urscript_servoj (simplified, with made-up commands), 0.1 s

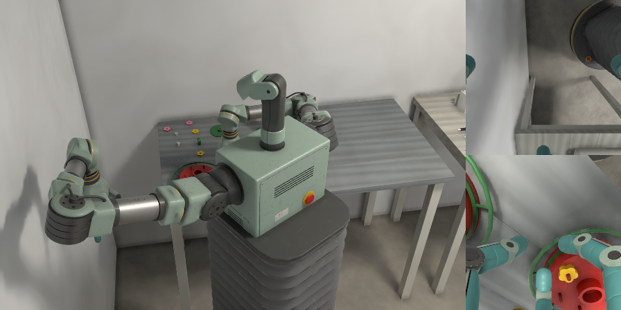R joints 66 41 -80 106 -144 109 139, 465 -194 94, 0 0 -100, 34 94 0, 37, tips 0 -27 147, 23 13 147, -23 14 147. L joints 5 110 -1 128 -101 98 -84, 303 422 317, 0 0 -100, 0 -100 0, 142, tips 0 82 147, 71 -41 147, -71 -41 147. Torso joints 485. Base. Camera -778 765 1352, 63 -49 -61, -63 -78 -2
right: servoj([1.1481, 0.7076, -1.3890, 1.8529, -2.5196, 1.8998, 2.4247])
right: rq_move(188)
right: set_thumb([0.000, -0.027, 0.147])
right: set_index([0.023, 0.013, 0.147])
right: set_middle([-0.023, 0.014, 0.147])
left: servoj([0.0938, 1.9151, -0.0125, 2.2416, -1.7694, 1.7092, -1.4634])
left: rq_move(0)
left: set_thumb([0.000, 0.082, 0.147])
left: set_index([0.071, -0.041, 0.147])
left: set_middle([-0.071, -0.041, 0.147])
set_torso([0.485])
set_base([0.000, 0.000, 0.0000])

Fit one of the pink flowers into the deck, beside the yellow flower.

right: servoj([1.1134, 0.8903, -1.4016, 2.0524, -2.5063, 1.8591, 2.4280])
right: rq_move(187)
left: servoj([0.0929, 1.9154, -0.0127, 2.2393, -1.7693, 1.7091, -1.4656])
set_base([0.000, 0.000, 0.0001])
